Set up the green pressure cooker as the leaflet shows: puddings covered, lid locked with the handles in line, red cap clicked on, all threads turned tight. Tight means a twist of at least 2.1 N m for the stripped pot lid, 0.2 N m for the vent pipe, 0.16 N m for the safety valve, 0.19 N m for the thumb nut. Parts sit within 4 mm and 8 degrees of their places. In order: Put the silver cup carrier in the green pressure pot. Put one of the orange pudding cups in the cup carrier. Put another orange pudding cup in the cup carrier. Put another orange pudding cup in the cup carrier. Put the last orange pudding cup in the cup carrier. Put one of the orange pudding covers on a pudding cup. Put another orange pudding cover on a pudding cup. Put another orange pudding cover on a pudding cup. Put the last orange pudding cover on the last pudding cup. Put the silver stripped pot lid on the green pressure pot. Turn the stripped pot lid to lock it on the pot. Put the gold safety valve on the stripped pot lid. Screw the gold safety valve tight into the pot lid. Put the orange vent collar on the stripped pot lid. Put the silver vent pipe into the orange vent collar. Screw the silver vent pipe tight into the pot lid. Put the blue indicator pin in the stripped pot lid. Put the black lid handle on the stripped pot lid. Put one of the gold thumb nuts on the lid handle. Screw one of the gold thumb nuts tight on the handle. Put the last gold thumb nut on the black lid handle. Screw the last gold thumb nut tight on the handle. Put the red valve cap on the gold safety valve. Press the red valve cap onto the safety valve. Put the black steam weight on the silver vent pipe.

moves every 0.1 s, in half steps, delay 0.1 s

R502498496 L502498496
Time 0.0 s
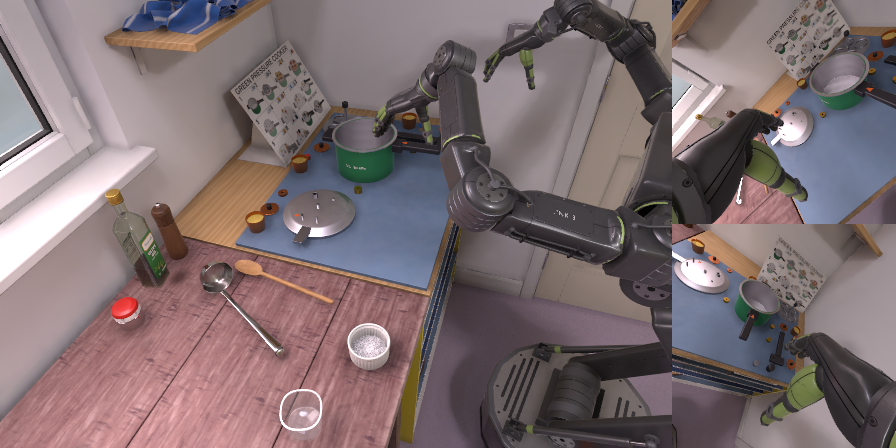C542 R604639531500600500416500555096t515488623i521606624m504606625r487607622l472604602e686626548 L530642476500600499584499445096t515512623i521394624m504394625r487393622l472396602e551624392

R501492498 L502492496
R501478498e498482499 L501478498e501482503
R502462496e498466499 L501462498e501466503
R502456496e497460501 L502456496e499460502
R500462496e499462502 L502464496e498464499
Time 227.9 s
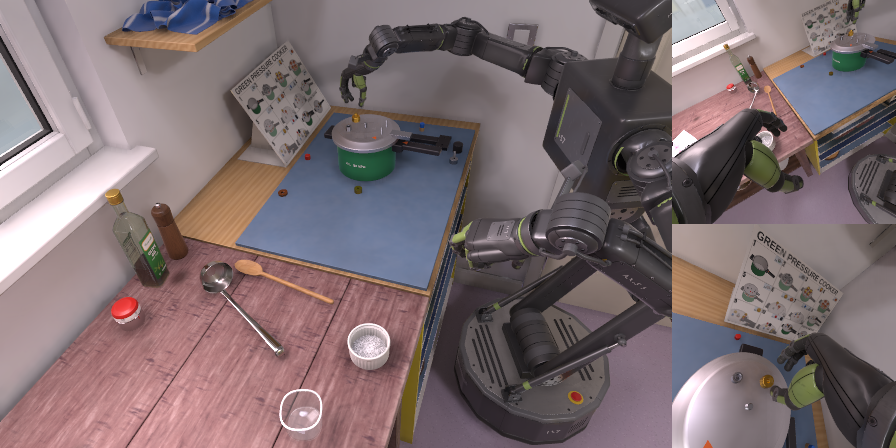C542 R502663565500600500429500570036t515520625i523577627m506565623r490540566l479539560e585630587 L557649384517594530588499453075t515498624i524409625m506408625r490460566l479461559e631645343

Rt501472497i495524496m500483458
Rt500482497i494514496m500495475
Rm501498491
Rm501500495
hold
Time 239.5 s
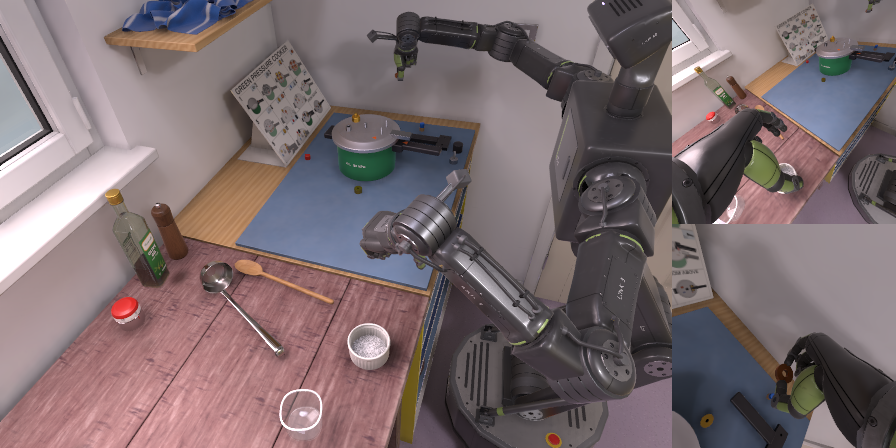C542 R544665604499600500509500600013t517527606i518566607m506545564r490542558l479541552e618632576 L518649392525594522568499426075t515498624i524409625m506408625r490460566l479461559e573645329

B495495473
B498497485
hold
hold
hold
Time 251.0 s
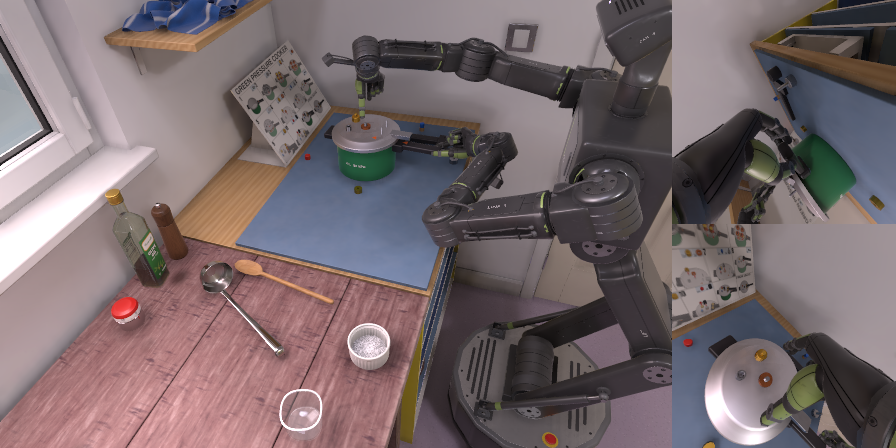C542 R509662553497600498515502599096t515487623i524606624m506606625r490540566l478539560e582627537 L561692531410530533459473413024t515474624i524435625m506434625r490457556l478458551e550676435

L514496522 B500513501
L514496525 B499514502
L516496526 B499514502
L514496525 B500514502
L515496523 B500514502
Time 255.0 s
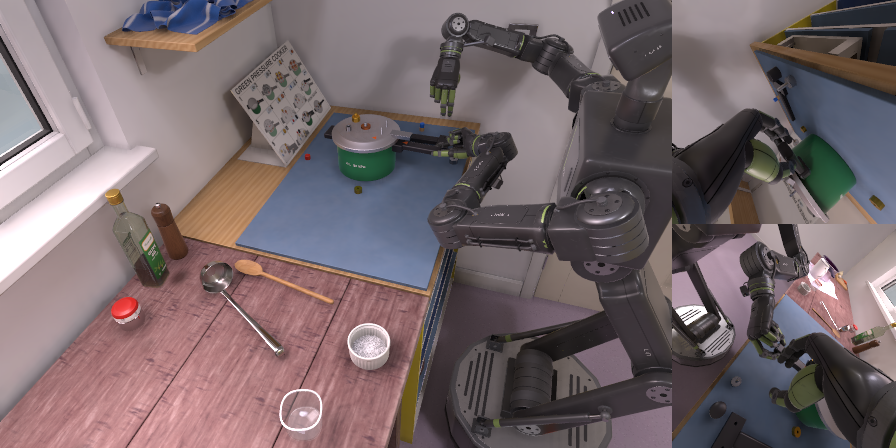C542 R573669556500600500474500403040t515519624i524574625m506575625r490540566l479539560e646641567 L561692530411530533458473413024t515473624i524435625m505433626r490457556l478458551e552675432

R554538509500434500500
R545556509503444499500
R527576504503466499500e504510500
R510586498501488498500
R496580489
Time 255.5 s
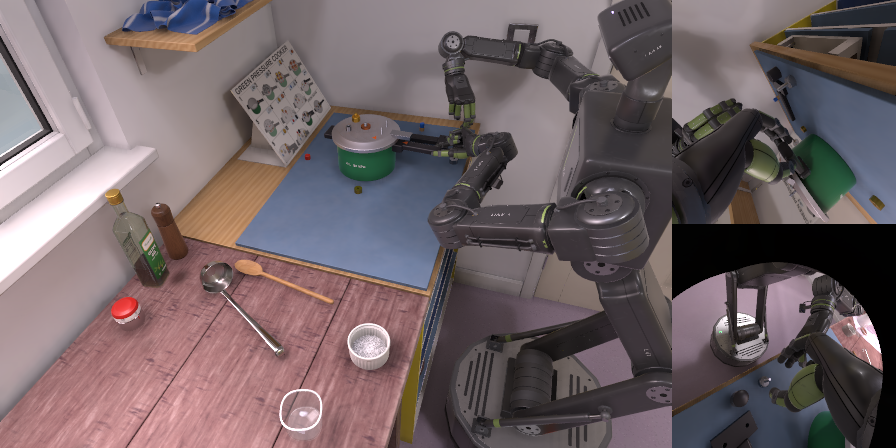C542 R583685558499600500520500402040t515519624i524574625m506575625r490540566l479539560e646644567 L561692530411530533459473413024t515473624i524435625m505433626r490457556l478458551e552675432

R490568479
R484546470
R482526464
R486508473
hold
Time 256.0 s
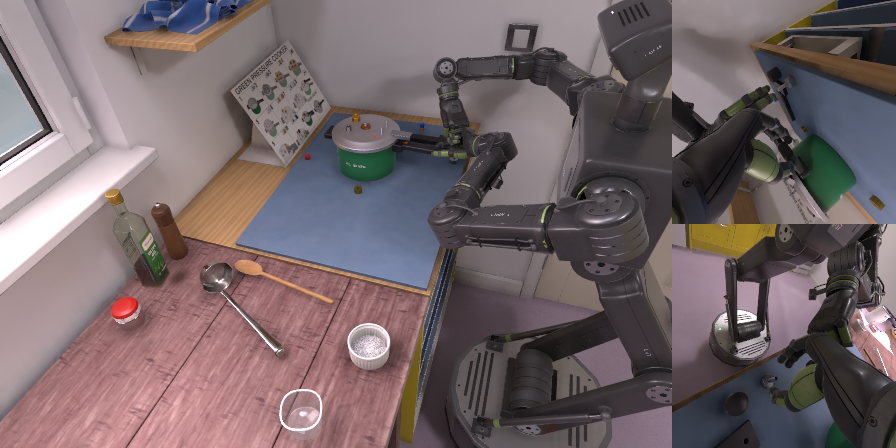C542 R580699553500600500521500402040t515519624i524574625m506575625r490540566l479539560e644649567 L561692530411530533459473413024t515473624i524435625m505434626r490457556l478458551e552675432

hold
hold
R501498498
R501502498
R501518498
R501536498
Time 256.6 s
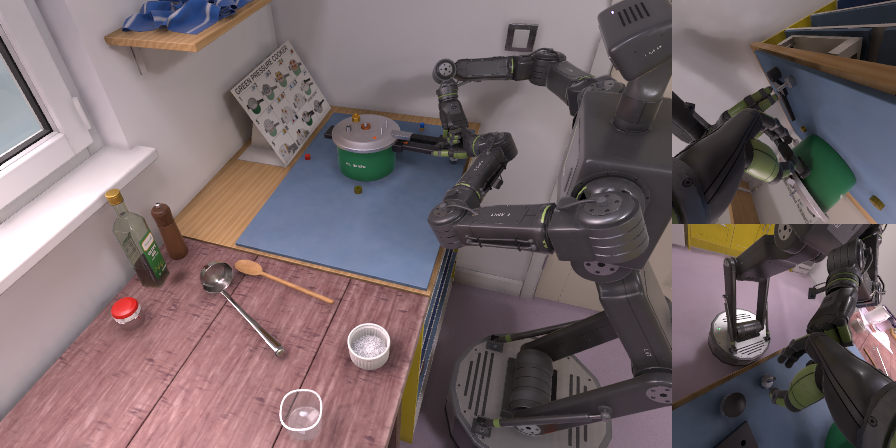C542 R579700552500600500520500402040t515519624i524574625m506575625r490540566l479539560e644649567 L561692530411530533459473413024t515473624i524435625m505433626r490457556l478458551e552675432

R501544498
R501544498
R502538496
R502528496
R501514498
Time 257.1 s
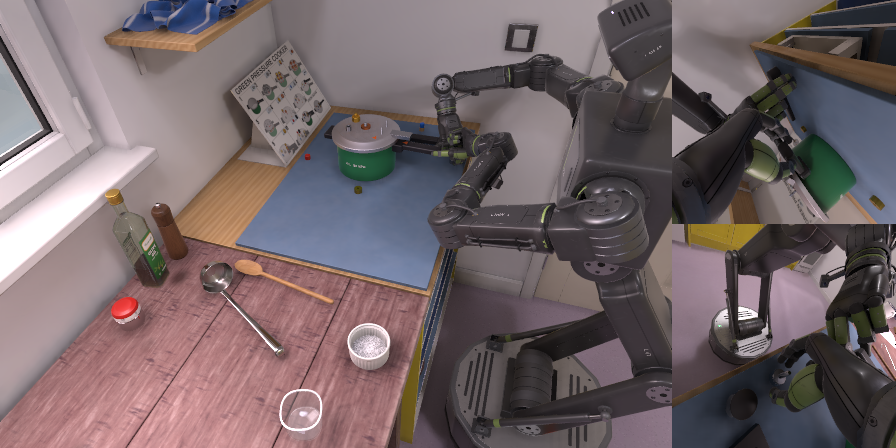C542 R579712552500600500520500402040t515519624i524574625m506575625r490540566l479539560e643653566 L561692530411530533459473413024t515473624i524435625m505434626r490457556l478458551e552675432

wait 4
R500496496
hold
hold
hold
Rt500505500i500495500m500495500
hold
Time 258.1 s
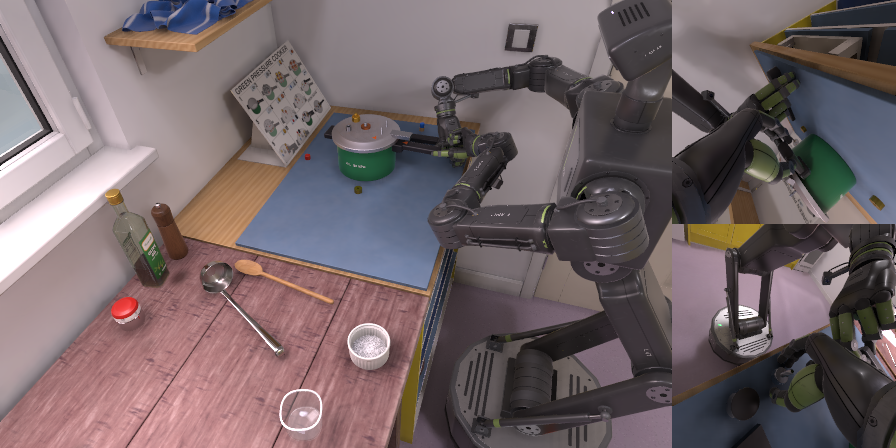C542 R579713552500600500520500402040t515519624i524574625m506575625r490540566l479539560e642654566 L561692530411530533459473413024t515473624i524435625m505433626r490457556l478458551e552675432

Ri500495500m500495500
Rt500504500i500495500m500495500
Ri500495500m500495500
Rt500504500i500495500m500495500
Rt500504500i500495500m500495500
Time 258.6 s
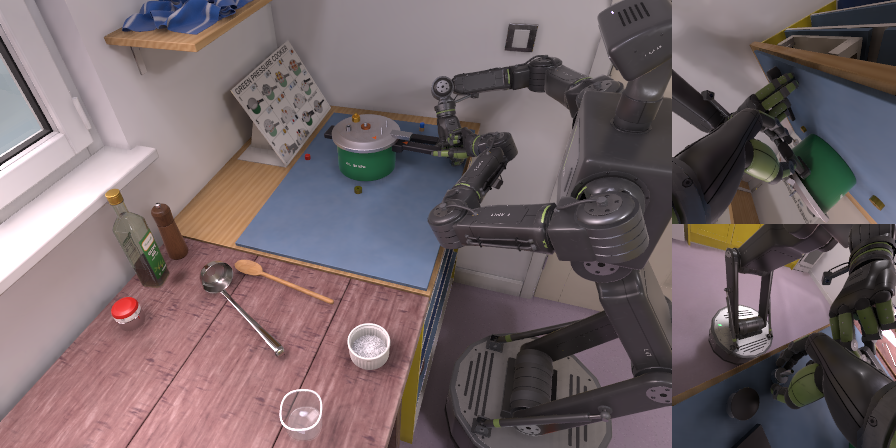C542 R579713552500600500520500402027t515525624i524567625m506568625r490540566l479539560e642654566 L561692530411530533459473413024t515473624i524435625m505433626r490457556l478458551e552675432

Rt500504500i500495500m500495500
Rt500499500i500494500m500499500
Rt500505499i499498499m500498499r500500499l500500499
Rt501510497i499497498m500497498r500500497l500500497
Rt501512497i499499498l501500497
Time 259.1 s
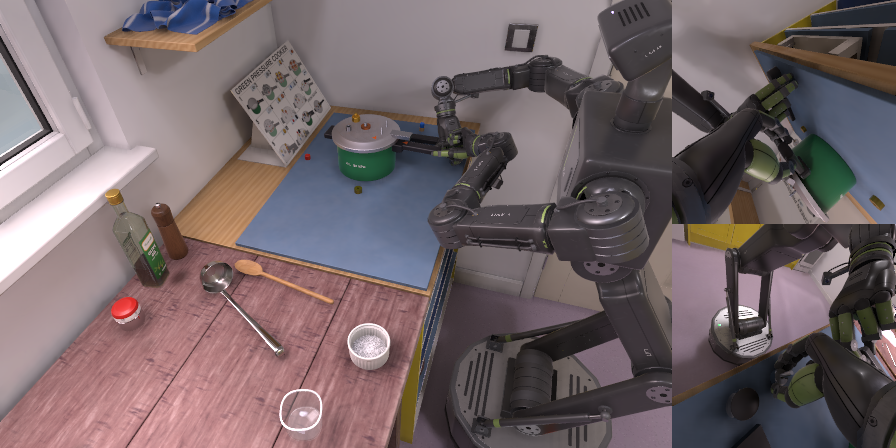C542 R579713552500600500520500402021t515526625i524561626m506563626r490540566l479539560e642654566 L561692530411530533459473413024t515473624i524435625m505433626r490457556l478458551e552675432

R501482498t501510498i499497499r500500497
R502454496i499495499m500495498r500500497l501501497
R500430496m500494498r500500497
R501416498t500508498r500500497e500472504
R501404498t500509498r500500497l500500498
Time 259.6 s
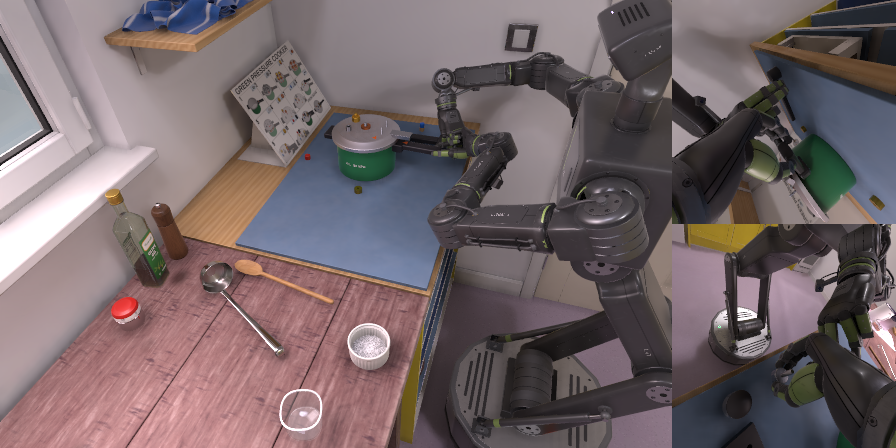C542 R579705552500600500520500402019t516529624i524562625m506563625r490540561l479540555e643651566 L561692530411530533459473413024t515473624i524435625m505433626r490457556l478458551e552675432

R497394496500502500500t500511497i499495498l500500498
R479392497500512500500t501512497i499494499m500494498r500501497l500500498
R450398498500526500500t501513496i499494498l500501498
R418420500500544500500
R393450501500558500500m499493498r499501499e434484490
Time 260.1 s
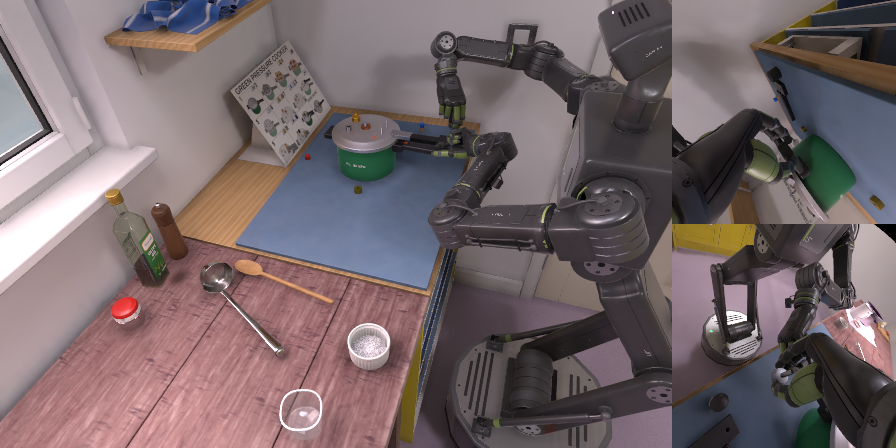C542 R573677552499600500511500401019t515529624i524562626m507563625r491541557l479540552e638644567 L561692530411530533459473413024t515473624i524435625m505433626r490457556l478458551e552675432

R381470502500564500500t501512497m499493497l500501499e431484486
R377478502502566501500e433484482
R379482501502566501500r500502499e435488479
R381482502502566501500e435488477
R387486502502562501500e438486472
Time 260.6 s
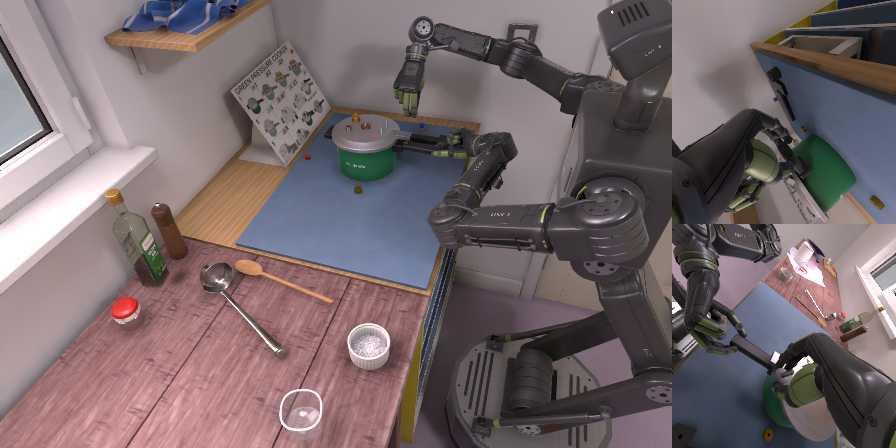C542 R545669553500600499459500409019t515529624i524562625m506563625r490542556l478542551e620640563 L561692530411530533459473413024t515473624i524435625m505433626r490457556l478458551e552675432

R397492501501556503500e443484472
R411500501501550503500 Li499503499m501507497
R421506501504544502500
R439514501504534502500
R462528499502522501500
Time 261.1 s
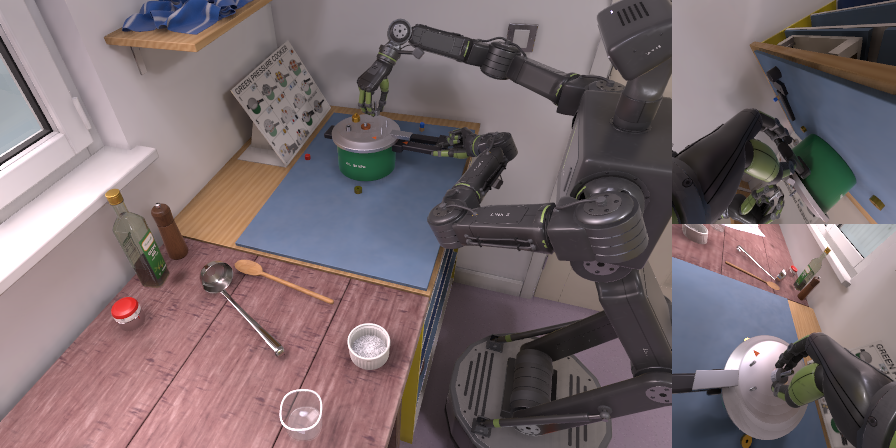C542 R515667554500600499416500445019t515529624i524562625m506563625r490543556l478542551e604636555 L561692530411530533459473413024t515473624i524435625m506433625r490457556l478458551e553675432

R482530500502512501500
R494516499
hold
hold
hold
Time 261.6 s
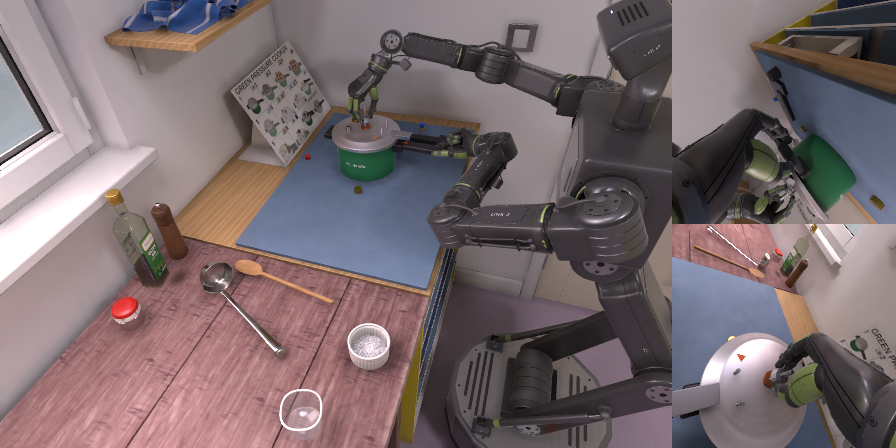C542 R509672555500600499411500454019t515529624i524562625m506563625r490543556l478542551e601638553 L561692530411530533459473413024t515473624i524435625m507433625r490457556l478458551e553675432

R504502497504500502500
R502506496504504504500
R503506495503516504500
R503504495502530501500
R504504497500536500500t500513497m500494498
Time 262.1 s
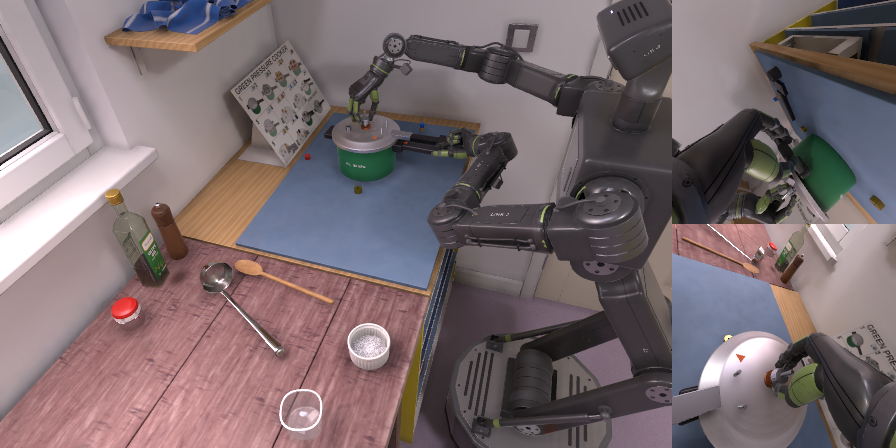C542 R509674555498600502407499462019t515529624i524562625m506563625r490543556l478542551e603639555 L561692530411530533459473413024t515473624i524435625m507433625r490457556l478458551e553675432

R504502497500536500500 Lt500492498
R503504499500536500500e512492508
R499502502500536500500
R497500501500538500500
R498500499500538500500
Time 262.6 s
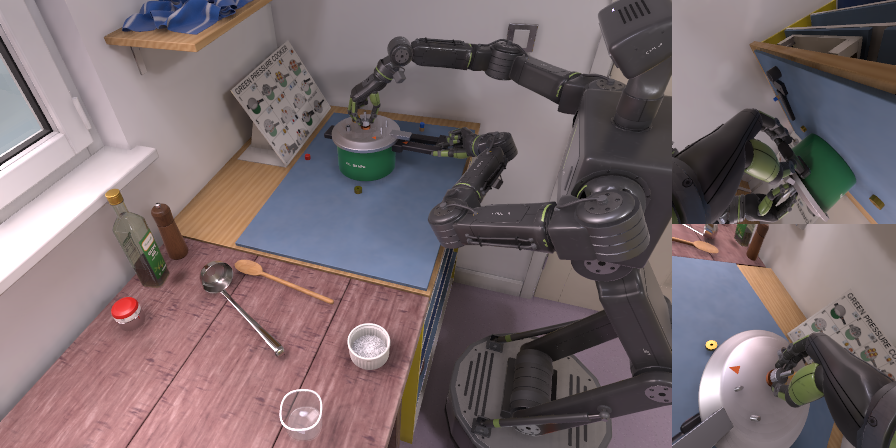C542 R509675555499600502400499492019t515528624i524562625m506562625r490543556l478542551e608638558 L561692530410530533459473413024t515473624i524435625m507433625r490457556l478458551e553674432

R501500498500536500500 Lt499491498m499508497
R503500499500534500500 Lt500489497i499504499
R503500499503522499500 Lm500509497
Lt500488497i499505499m500510497
R503500499500502500500
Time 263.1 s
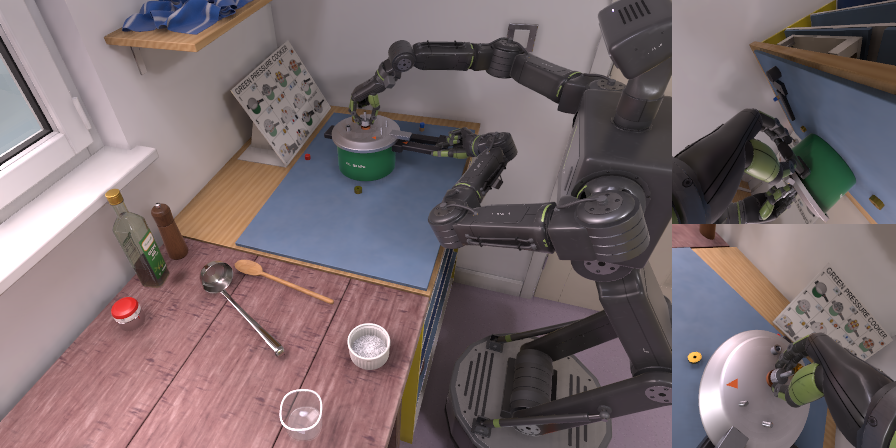C542 R509675555500600503403499523018t515528624i524561625m506562625r490543556l478542551e608636558 L561692530411530533459473413024t515473624i524435625m506433625r490457556l478458551e553674432

hold
hold
R503502499501540498500t501512496i499496499m500496498e480504490
R503502499499584497500t501510498i500497500m500497499
R503500499501602498500t500509498
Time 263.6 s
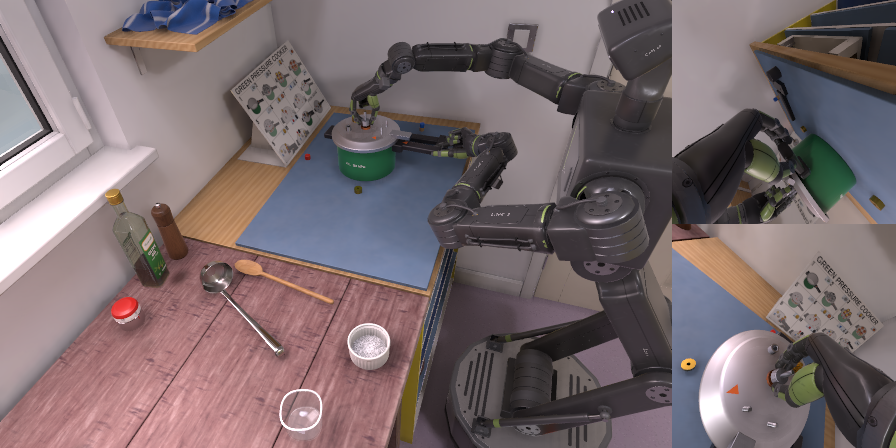C542 R509675555500600502406499535018t515528624i524562625m506562625r490543556l478542551e607636557 L561692530411530533459473413023t515473624i524436625m506434626r490457556l478458551e553675432

R503500499501606498500i499496499
R503502499501606498500t501508498i499497499e429482440
R503502499501606498500t502507498i499498499m500497499r500500501l500500501
R505500498501596498500t502506499i500499500m500498500l500499501
R505500498501584498500r500499502l501499502
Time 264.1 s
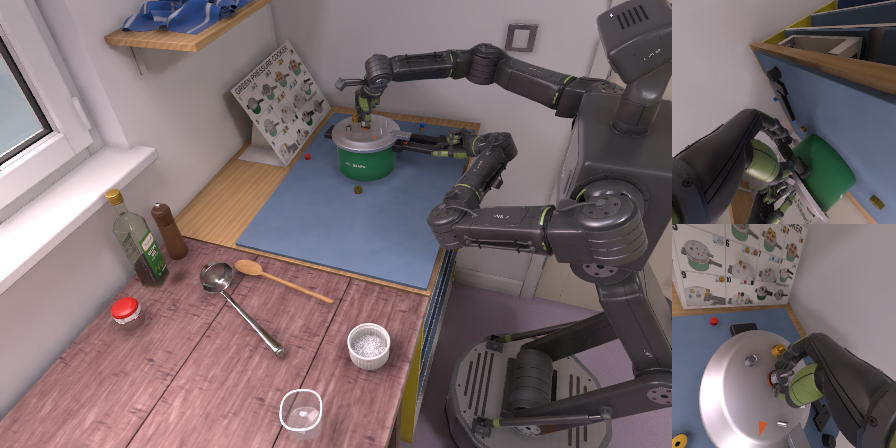C542 R509675555501600500476500597019t514527624i524561625m506563625r490543556l478542551e591633544 L561692530411530533459473413023t515473624i524436625m506434626r490457556l478458551e552675433

R504500497501570498500t502508498m500497499
R504500496501542498500i499498499
Rt503507498i499499499m500498499
Rt503506499r500500501
Rt503508498i499497499m500497499
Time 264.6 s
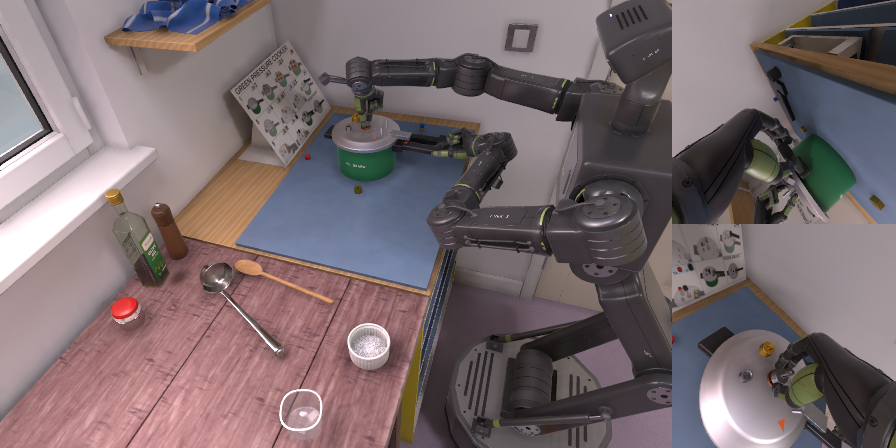C542 R509675555502600500526500597020t514528624i524562625m506563625r490542558l479541553e579633529 L561692530411530533458473413023t515473624i524436625m506434626r490457556l478458551e553675433

Rt501507498r499500500
R502498496499498502500t500502500i500499500m500499500r500500499
R502496496500496504500t499498500i500501500m500502500
R502496496501494503500t500496500i500504500m500504500
R502498496502486501500t500495500i500507500m500507500r500500501e506494514
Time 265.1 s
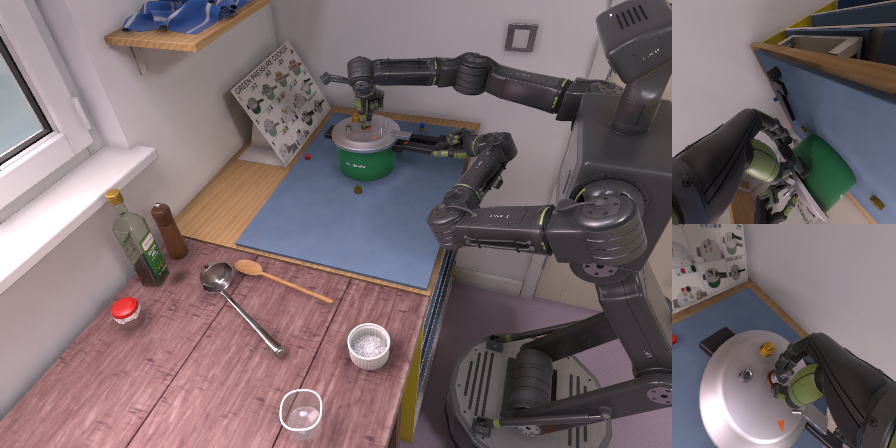C542 R509675555500600500524500597022t515526624i524563625m506564625r490542558l479541553e580633531 L561692530411530533458473413023t515473624i524436625m506434626r490457556l478458551e552675433

R502498496500458500500t500495500i500507500m500506500r500498503l500499502
R502496496500430500500t500499500r500497504l500499504
R505498498500412500500r500498504
R504496497499398502500l500500503e573504574
R502496496499390502500r500500502
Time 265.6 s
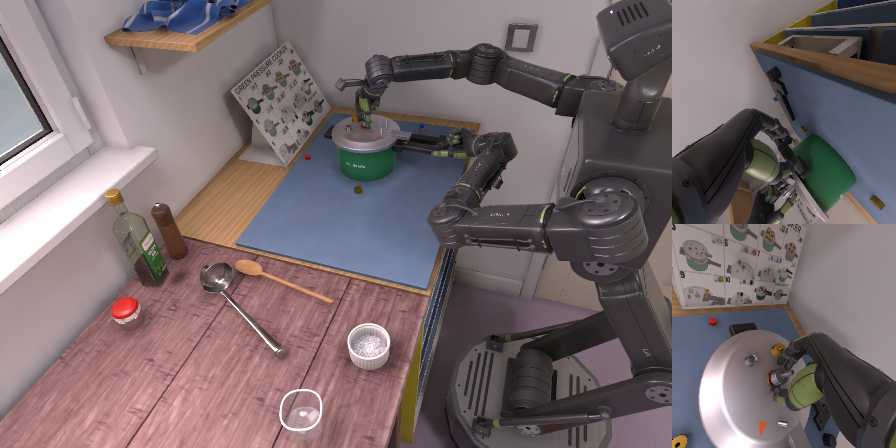C542 R509675555501600500467500594033t515523624i524570625m506571625r490539563l478540557e591633545 L561692530411530533459473413023t515473624i524436625m506434626r490457556l478458551e553675433

R501496494500388500500r500500502l500500502
R500496496500394500500e556512536
R500496496499402502500r500501502
R500494496499408502500e521512512
R499494497499414502500l501499501
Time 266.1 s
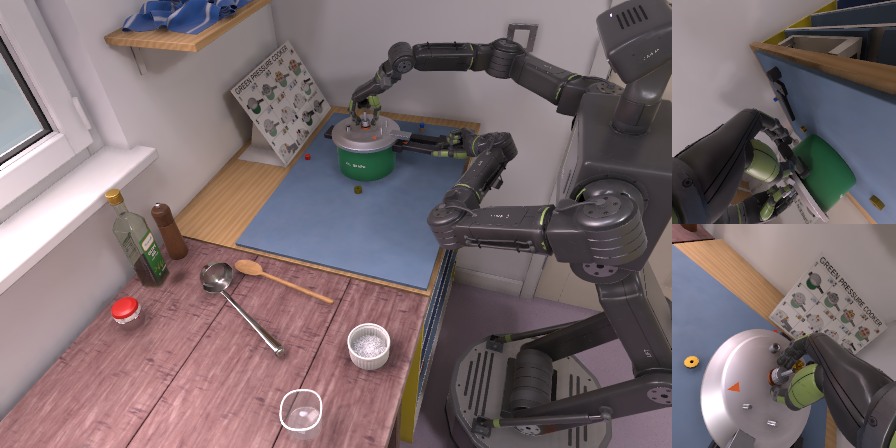C542 R509675555500600501403500524032t515523624i524570625m506571625r490540565l478540559e608636557 L561692530411530533458473413023t515473624i524436625m506434626r490457556l478458551e552675433

R499496497499416502500
R502500496500416500500
R502496496500428500500
R503498495500442500500
R502498496502448501500
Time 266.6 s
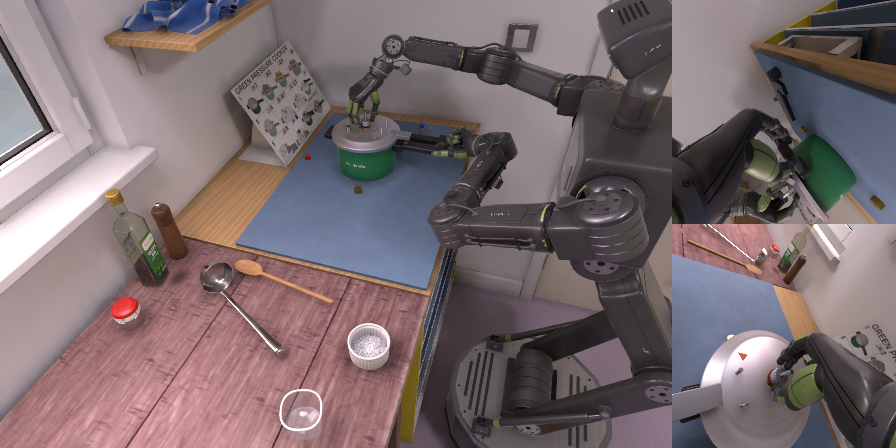C542 R509675555500600500412499453032t515523624i524570625m506571625r490540566l479539560e603639554 L561692530411530533458473413023t515473624i524436625m506434626r490457556l478458551e553674432

R501496498502448501500
R503496495502460501500
R504496493502480501500
hold
hold
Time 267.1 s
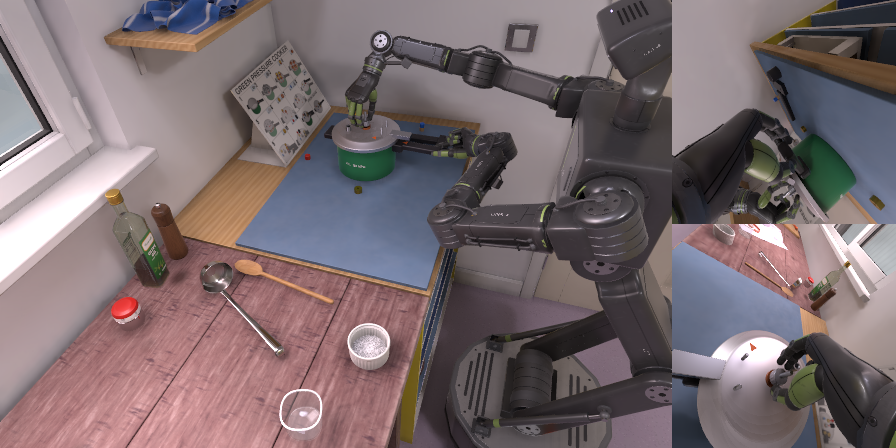C542 R508675555499600500432499426032t515523624i524570625m506571625r490540566l479539560e591637544 L561692530411530533458473413023t515473624i524436625m506434626r490457556l478458551e553674432

hold
R504498496
Rt500504500i500496500m500495500
R505498498500502500500
R505498498500504500500t500504500i500496500m500495500
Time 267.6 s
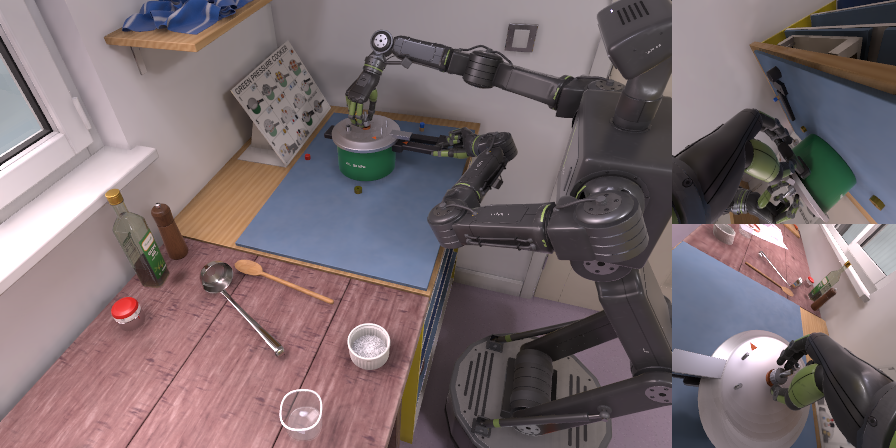C542 R509675555499600500432499427029t515525624i524569625m506568625r490540566l479539560e591637545 L561692530411530533458473413023t515473624i524436625m506434626r490457556l478458551e553674432

R504498496500506500500t500504500i500496500m500496500
R504498496500510500500t500501500i500496500
R504496497500530500500t501506498i499498499m500497498r500500499l500500499
R502496496500550500500t502515496i499494498m500493497r500500497l500500497e553510546 Lt499488497i499504499m500510496
R504498496500560500500t503521493i499492497m500491496
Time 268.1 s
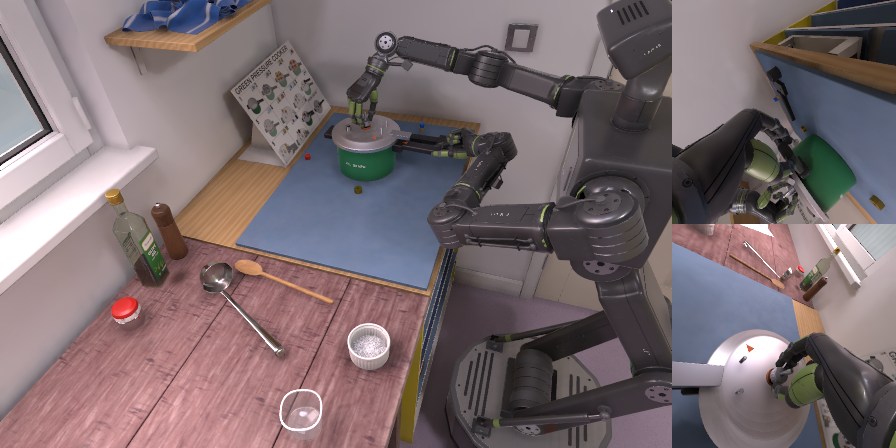C542 R509675555499600500420500440021t515528624i524564625m506564625r490540566l479539559e596639549 L561692530411530533458473413023t515473624i524436625m506434626r490457556l478458551e553674432

R503496495500566500500t503524492i498490497m500489496r500500497l501500497 Lt498490497i499503499m500509496
R500496496500576500500t503522492r500500497l501501497 Lt498492498i500502499m500508497
R500496496500582500500t503522492i498489496m499488495
R502496496500586500500t503522493i499489497r500500497l500500498
R502496496499588502500t503520494i499490498m499489496r500500497l500500498
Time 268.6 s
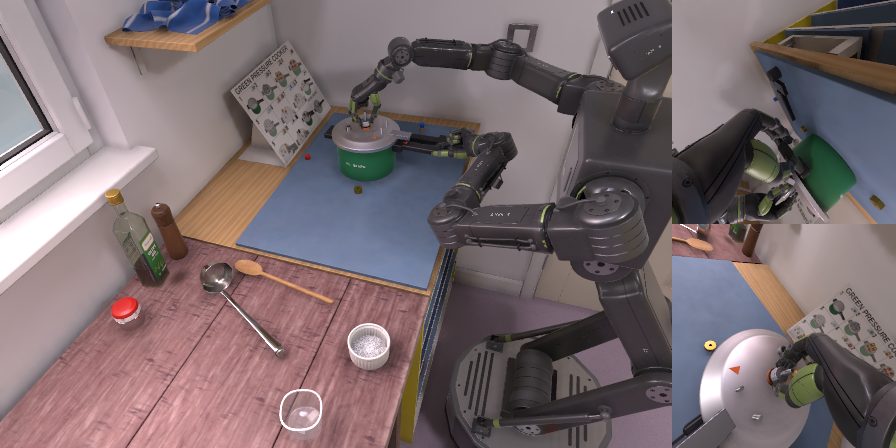C542 R509675555500600501400500504018t514530623i524563624m506563625r491540561l479540555e608637558 L561692530411530533459473413024t515474624i524436625m507434625r490457556l478458551e552675432

R502496496499590502500t503518495i498492498m500491497l500500498
R499498497500600500500t503516495m500492497r499501498l500501498
R499498497500610500500t503513496i498494498m500494498r499501498
R501498498500616500500t503512497i499495499m500495498l500501499e425482440
R501498498500616500500t503511497m501496498r500501499l500501499
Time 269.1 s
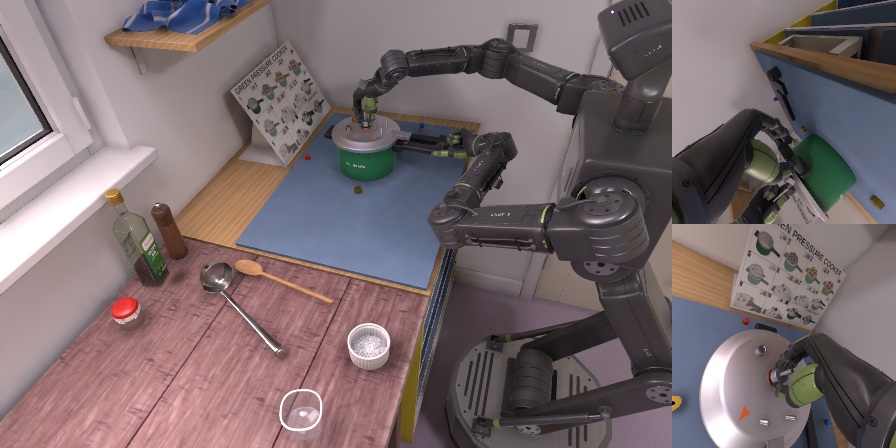C542 R509675555500600500444500583018t514529624i523563625m505562625r490541557l479541552e601634553 L561692530411530533459473413024t515474624i524436625m507434625r490457556l478458551e552675432

R503496499501604498500i499496499
R503496499499592497500t503511498i499497499m500497499r500502499 Lt499490498i499502500
R504498497498574499500t503510498 Lt499491498
R504498497500542500500m500497499
hold
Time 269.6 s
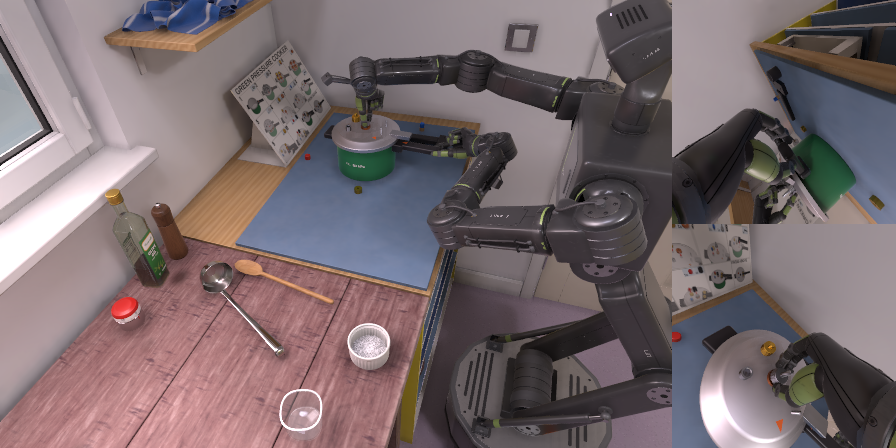C542 R509675555500600500524500597019t513529624i523563625m505563625r490543556l478541551e581632533 L561692530411530533459473413024t515474624i524436625m507434625r490457556l478458551e552675433

Rt503509498i500497499
hold
Rt502505498i500499499m500498499
R504498497498498499500t500501500i499500500m500499500
R503498499498496499500t500498500i499502500m500502500
R503498499500494500500t500497500i500504500m500504500
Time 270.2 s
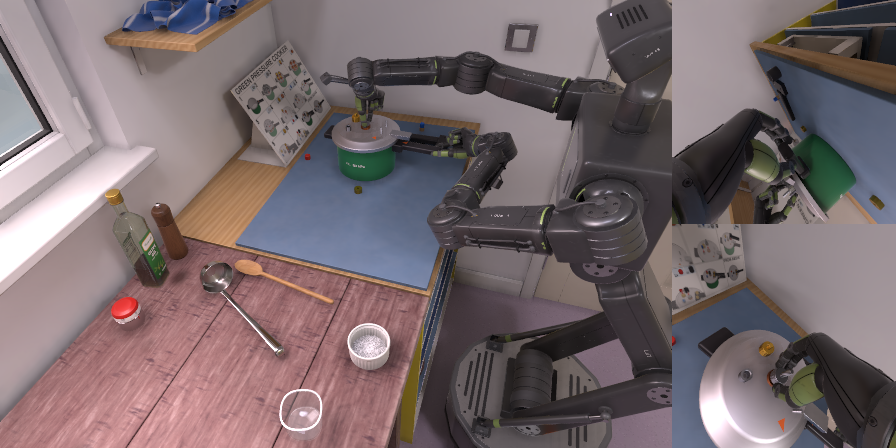C542 R509675555500600500525500597020t513528624i524564625m506563625r490543556l478541551e580633531 L561692530411530533459473413024t515474624i524436625m507434625r490457556l478458551e553675433

R504498497500482500500t501495500i500506500m500507500r500499501l500499501
R502498496498450499500m500506500r500497503l501498503e540496551
R502498496498426499500t501498500r500498506l500498505
R504498497500410500500t501500500r500500505l500499503
R503498495500394500500r500500503l500500502e576504573
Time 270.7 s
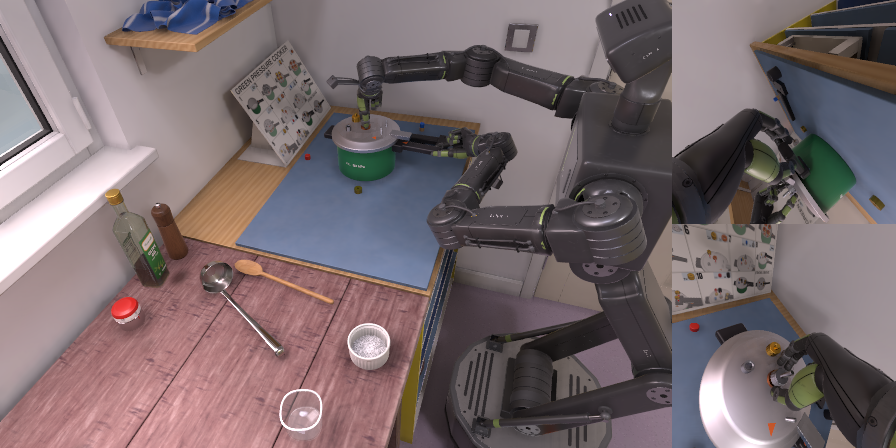C542 R509675555501600500491500600033t514522624i523570625m506570625r490540559l479539554e588632541 L561692530411530533458473413024t515474624i524436625m507434625r490457556l478458551e553675433

R503496495500388500500r500500502l501500502
R502496496499390502500r500500502
R502498496499396502500r500500502e549514535
R500496496499406502500r500500502l500500502
R500496496499412502500r500500502
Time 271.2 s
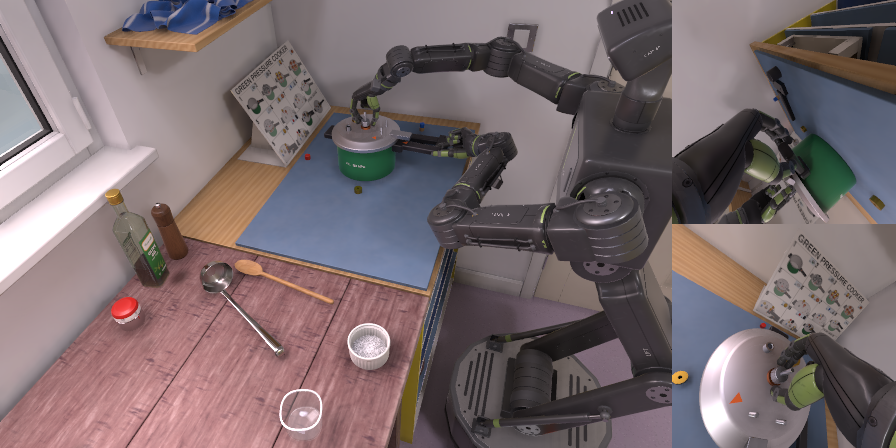C542 R509675555500600501411500546032t515523624i523570625m506570625r490541564l479539557e607634557 L561692530411530533459473413024t515474624i524436625m507434625r490457556l478458551e553675432

R501498498498414499500l500500502
R501496498500416500500
R502496496499418502500
R502498496499430502500
R502498496502442501500
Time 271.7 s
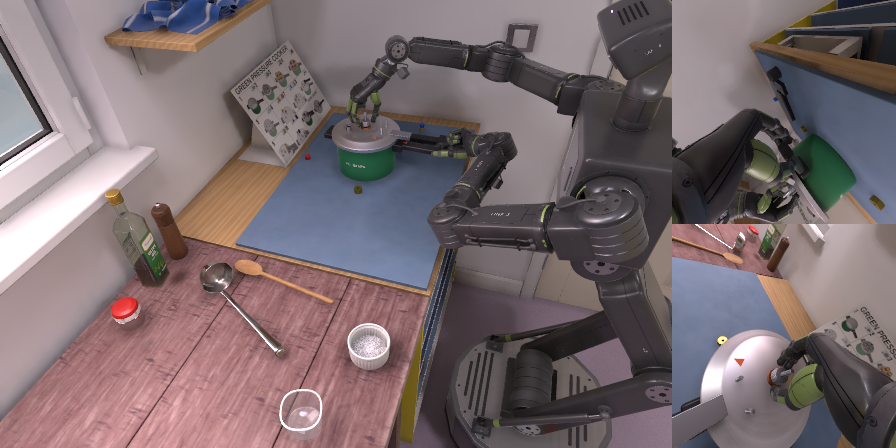C542 R509675555500600500403500475032t515523624i523570625m506570625r490541566l479539559e605639556 L561692530411530533459473413024t515474624i524436625m507434625r490457556l478458551e553674432

R502498496502446501500
R502496496502448501500
R503496495502464501500
R504496496502484501500 Lt500491498
R506496496
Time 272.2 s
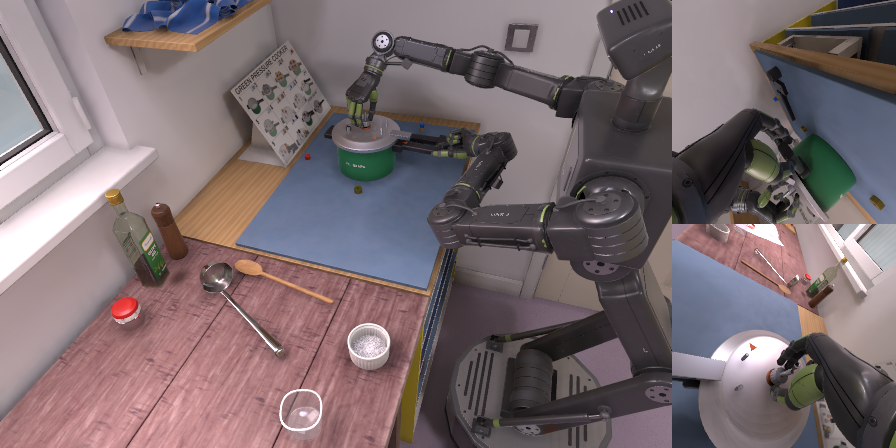C542 R509675555499600500431499428032t515523624i523570625m506570625r490541566l479539559e592637545 L561692530411530533458473413024t515474624i524436625m507434625r490457556l478458551e553674432

hold
hold
hold
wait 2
R505498494
hold
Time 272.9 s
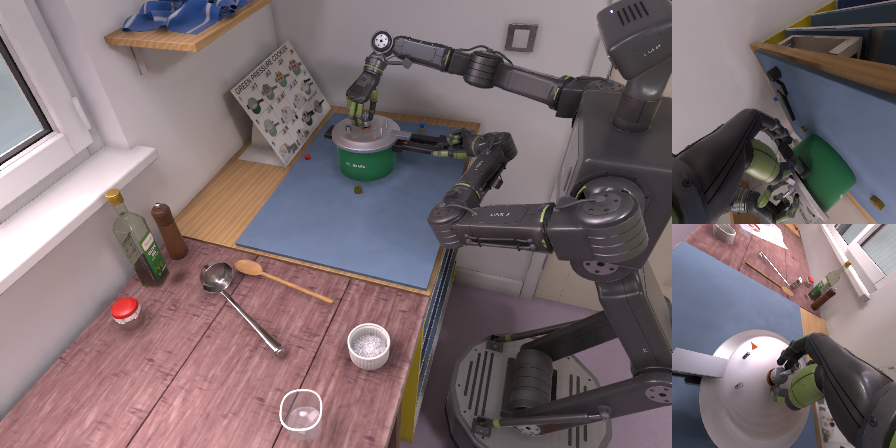C542 R509675555499600500432499427032t515523624i523570625m506570625r490541566l479539559e591637545 L561692530411530533459473413024t515474624i524436625m507434625r490457556l478458551e553674432

hold
hold
R503496495500502500500t500505500i500496500m500495500
R504496493500504500500
R504498496500506500500t500505500i500496500m500495500
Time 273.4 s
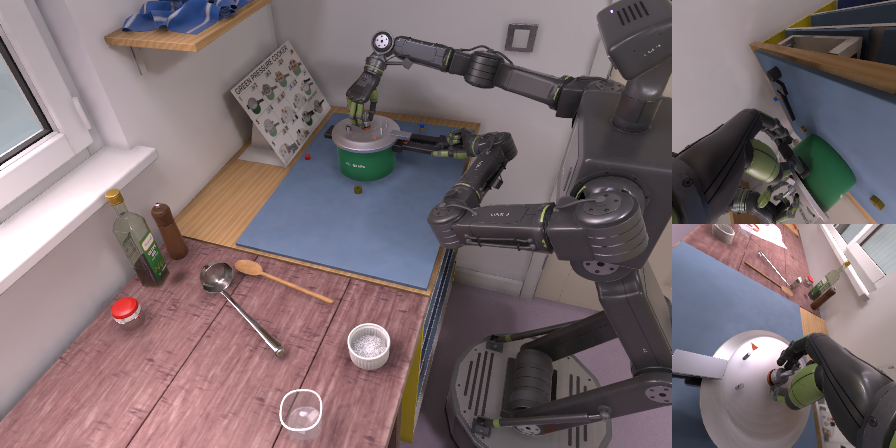C542 R509675555499600500432499427031t515523624i523569625m506570625r490541566l479539559e592637546 L561692530411530533459473413024t515474624i524436625m507434625r490457556l478458551e553674432

R504498497500510500500t500499500i500496500m500496500
R504498497500530500500t501503499i500499500m500499499e533504528 Le501500503
R504498496500552500500t502513497i500496499m500495498r500500498l500500498
R504496496500564500500t503523493i499492497m500491496r500500497l501500497
R502496496500570500500t503526490i499489496m500488494
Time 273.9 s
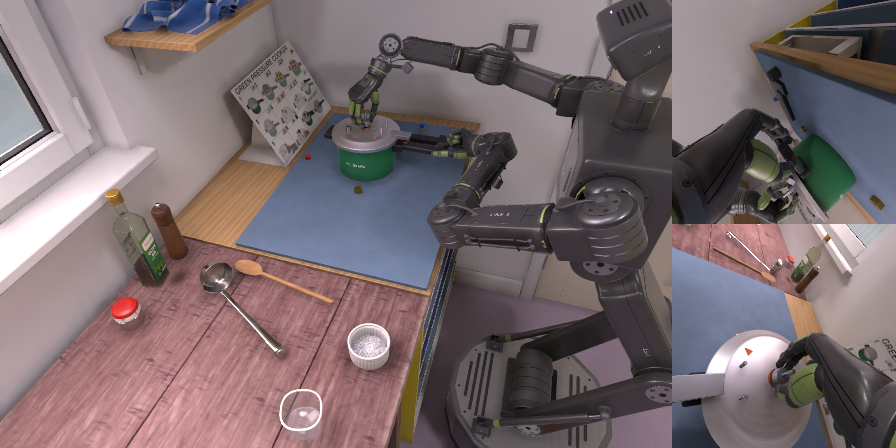C542 R509675555499600500416500445021t515529624i523564625m506565625r490541565l479539559e600639553 L561692530411530533458473413024t515474624i524436625m507434625r490457556l478458551e553675432

R500496496500578500500t502523491m499487494r500500497l501501497
R502496496500584500500t501520493i499491497m499487495r500500497e522478513
R502496496499588502500t501521492i498491497l500500498
R501496498499588502500t501520493r500500497l500500498
R501496498498592499500t501517495i498492498m500488496l500500498
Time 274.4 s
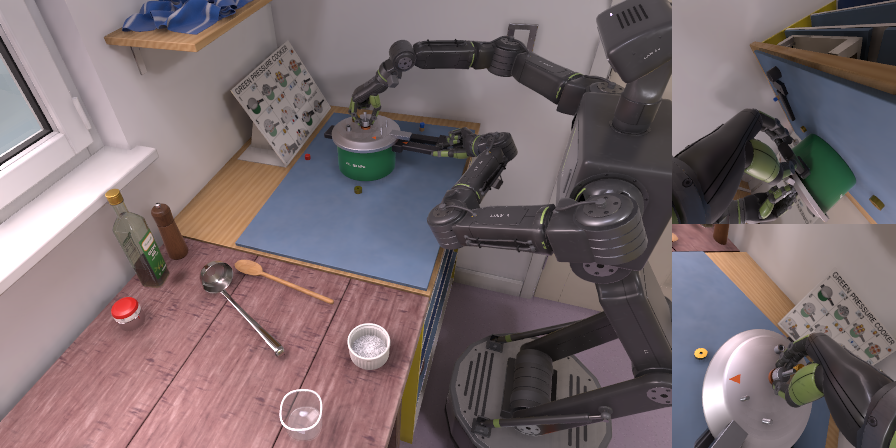C542 R509675555500600501403499524017t515532623i524563624m506565625r490540561l479540555e609635558 L561692530411530533458473413024t515474624i524436625m507434625r490457556l478458551e552675432

R503496499498604499500t501513497i499494499m500490497r500501497l500501498
R503496499500612500500t500510497i499496499m500492497l500501498
R503496499503616499500t499509497r500501498
R504496500501612498500t499508498i500497499m500494498l500501499
R505496498500600500500r499501499l500501499
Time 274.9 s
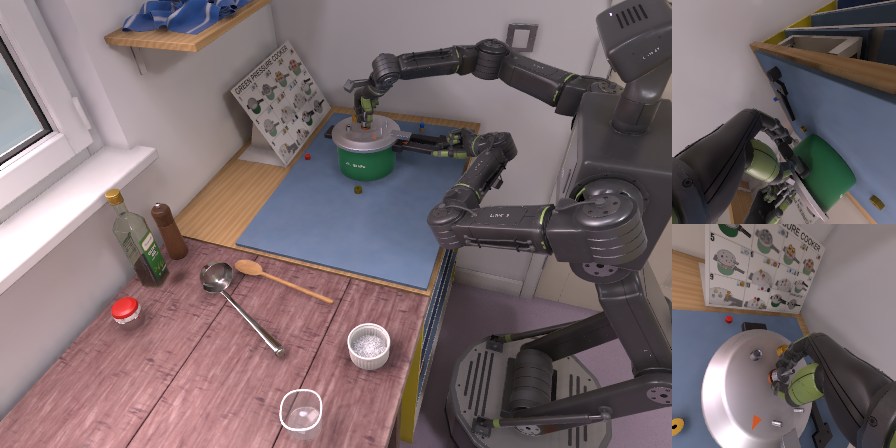C542 R509675555500600500468500595018t516530624i523563625m506564625r490541557l478541552e595632548 L561692530411530533458473413024t515474624i524436625m507434625r490457556l478458551e552675433

R506496496500590500500t499509498e428498415
R506496496501566498500r499501499
R506496496503532499500t499510497r500501499
Rt499511497i499496499m500493497 Lt500489498m499508497
Rt499512496m500492497 Lt500491498
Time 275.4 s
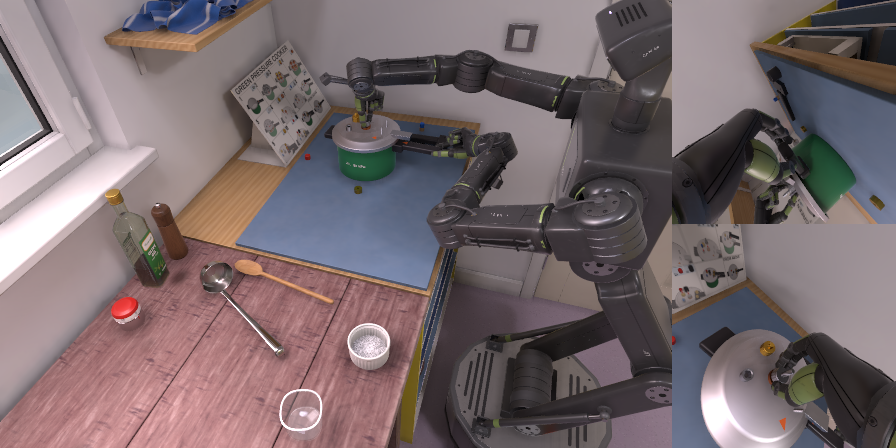C542 R509675555500600500527500596019t516530624i524563625m506564625r490543556l478542551e580631531 L561692530411530533458473413024t515474624i524436625m507434625r490457556l478458551e553675433

hold
Rt499506498i500498499m499496498 Lt500489497i499503499
R504496496498496499500t500500501i501500500m499500500 Lt500488497m500509497
R504496496498492499500t500498500i500502500m500502500 Lt500487497
R504496497500492500500t500496500i500504500m500504500
R502498496500474500500t499495500i499506500m500506500r500499502l500499501 Li499504499
